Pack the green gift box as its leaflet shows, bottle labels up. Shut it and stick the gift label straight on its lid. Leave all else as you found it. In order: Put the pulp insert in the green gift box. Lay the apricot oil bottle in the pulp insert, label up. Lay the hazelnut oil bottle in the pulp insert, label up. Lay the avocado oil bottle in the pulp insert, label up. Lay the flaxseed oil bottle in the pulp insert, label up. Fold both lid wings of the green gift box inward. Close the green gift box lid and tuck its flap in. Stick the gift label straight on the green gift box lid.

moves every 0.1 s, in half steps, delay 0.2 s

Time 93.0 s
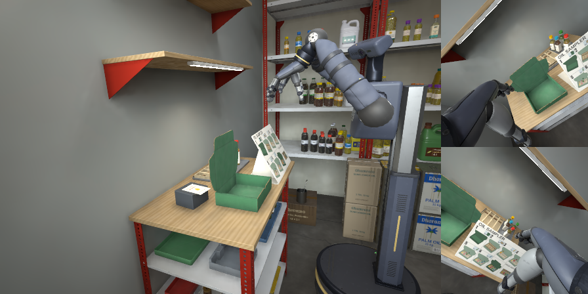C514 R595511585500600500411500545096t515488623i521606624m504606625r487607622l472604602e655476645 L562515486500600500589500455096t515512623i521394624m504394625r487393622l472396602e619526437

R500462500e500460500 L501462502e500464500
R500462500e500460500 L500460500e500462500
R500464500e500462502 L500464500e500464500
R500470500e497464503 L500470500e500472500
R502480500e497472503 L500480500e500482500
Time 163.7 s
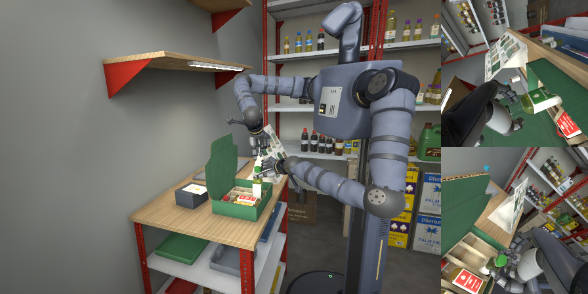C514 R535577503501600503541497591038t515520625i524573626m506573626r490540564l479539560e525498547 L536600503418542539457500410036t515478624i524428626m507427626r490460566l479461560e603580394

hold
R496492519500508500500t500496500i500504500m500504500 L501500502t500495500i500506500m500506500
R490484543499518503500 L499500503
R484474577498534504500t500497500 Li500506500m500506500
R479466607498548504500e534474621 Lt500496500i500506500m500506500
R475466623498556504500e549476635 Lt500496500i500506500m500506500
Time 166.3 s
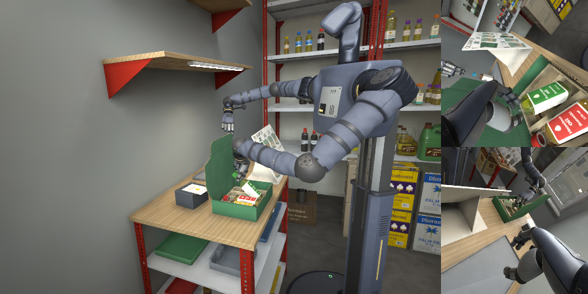C514 R508575614490599501496501400045t515517625i524577626m506577626r490540566l479539560e585510623 L515608513473596513457500410017t515471624i524438626m507439626r490459557l478459551e565565426

R488506558497574492500 L491540501501498504500e496494501
R486508559498574494500 L496532501503500508500e499500496
R486508559498574497500 L497528499e502502496
R487510556496574498500 L500524500e501500502
R487514549496568498500 L500520500e498496504
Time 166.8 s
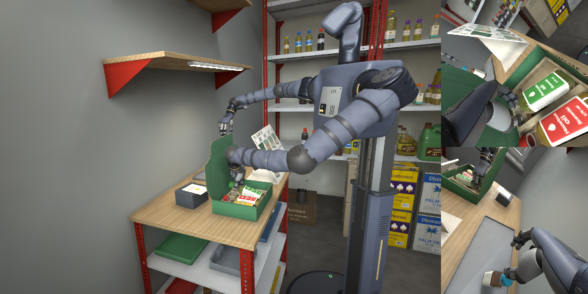C514 R504577631498600502432500426045t515517625i524577626m506577626r490540566l479539560e591512624 L513620514478597510457500410017t515471624i524439626m507439626r490457556l478458551e561561430

R492526532499542498500 L498516501500500500500e496494505
R496536512500516500500 L498516501e497496507
R498526501 L499510498e498498504
L499502498500500500500
Li499510497m499511495r500499500
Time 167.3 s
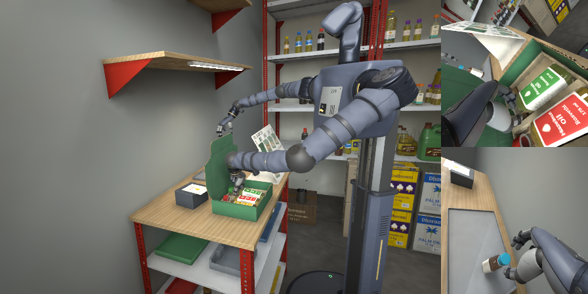C514 R502583641500600499406500466045t515517625i524577626m506577626r490540566l479539560e593513624 L512625514478597510457500410016t515471624i523439625m507439626r489457556l478458551e560560432

hold
hold
hold
hold
R499498496 L499500496
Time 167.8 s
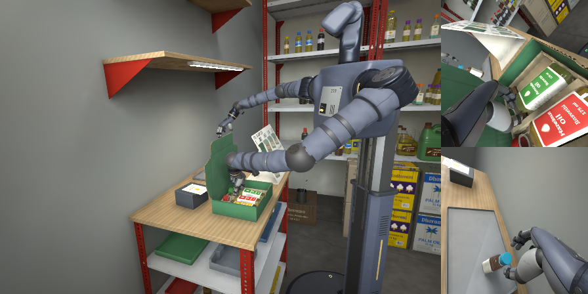C514 R502584641500600499406500466045t515517625i524577626m506577626r490540566l479539560e593513624 L512625514478597510457500410016t515470624i524439625m507439626r490457556l478458551e560560432

hold
hold
hold
R500504500502512499500t500507500i500495500m500495500 Lt501490497i499505498m499506497
R500510500502524499500 Lt500501500i500501500m500501500
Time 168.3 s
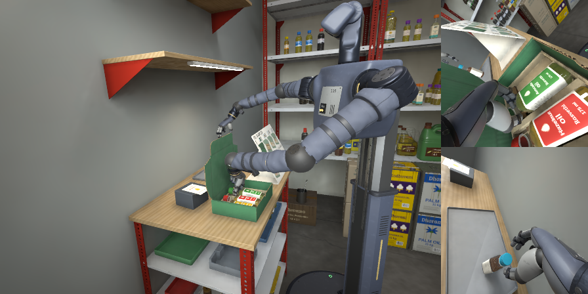C514 R502584641500600499406500466045t515517625i524577626m506577626r490540566l479539560e593513624 L512625514478597510457500410016t515470624i524439626m507439626r490457556l478458551e560560432

R502516499501532502500i500494500m500494500 Lt500502500i500499500m500499500
R501522502501536502500t500505500i500494500m500494500 Lt500503500i500497500m500497500
R500530500502524499500t500505500i500494500m500494500 Lt500504500i500496500m500496499
R500534500i500494500m500494500 L499498498t500508500i500491500m500491499r500501502l500501501
R500524500t500505500i500494500m500494500 L502492499t500509500m499493499r501504504l501503503
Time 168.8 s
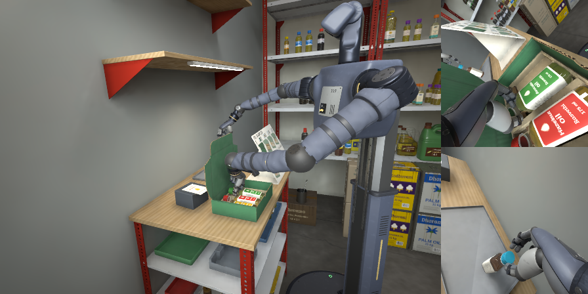C514 R502589641500600500401500490030t515524625i524569626m506570626r490540566l479539560e597513625 L512625514478597510457500410021t515472624i524436626m507436626r490457556l478458551e560560432

Rt500500499i500499500m500494500 L503488498t500510501i500496500r500501505l501502505e492492488
Rt500508498i500496499m500497499r500500499l500500499 L504490499t500502501m499500500r500501503e492490491
Rt501517495i499494498m500495497r500500497l500500497 Lt500497501r500499505l500500502
Rt502520494i499492497m500494496l501500497 Lt500496500l500499503
Rt501515496i499494498m500495497r500500497 L500500500t500497500
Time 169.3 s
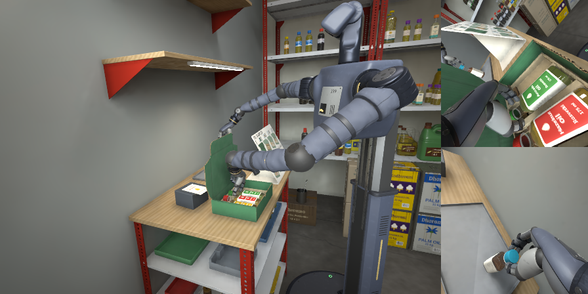C514 R502593641500600501400500491024t515526624i524565626m506564626r490540565l478539559e595513625 L513624514478597510457500410037t515481625i524429626m506429625r490459561l479461556e559559430

Ri499493498m500494498r500500497l501501498 Lr500500502l500500503
Rl501500498
Ri498492498m500493498r500500497l500500498 L502492499r500501501
Rt502515496m500493497r500500497l500500498 L503478498r500501501l501500501e490488485
Rl500500498 L507468496e489484479
